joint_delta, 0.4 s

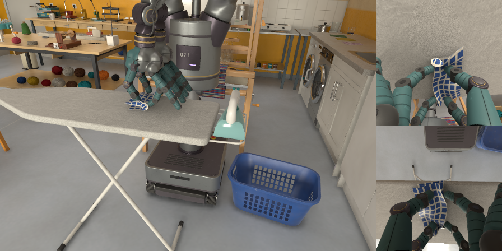R joints -16 50 -6 122 -57 22 -22, 521 -79 920, 0 -6 -100, 0 100 -6, 30, tips 0 -31 232, 37 164 207, 0 28 234, -37 164 207. L joints -22 62 -7 94 -19 30 125, 666 -75 918, 0 -6 -100, 0 -100 6, 30, tips 0 31 232, 37 -164 207, 0 -28 234, -37 -164 206. Torso joints 246. Camera 1642 345 1340, -87 -19 -46, -23 97 3

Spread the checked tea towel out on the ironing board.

R519469525509519518473519t500489500i500500500m500512500r500500500 L488481496503504524502517t500511500i500500500m500489500r500500500
